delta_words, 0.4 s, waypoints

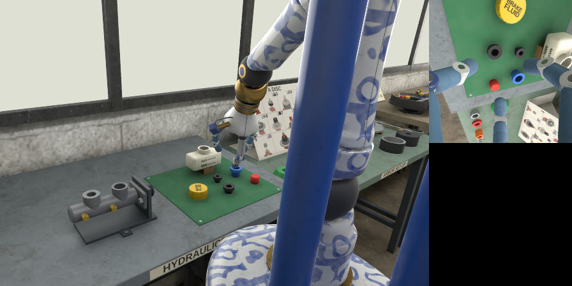R 67 349 816, -12 94 32, -13 -33 93, 62, tips 0 -39 146, 34 19 146, -34 19 146. Camera 1315, 2 37 93, 100 -5 0

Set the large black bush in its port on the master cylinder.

R right 4 down 75 away 24 tipaway 1t500500500i500500500m500500500
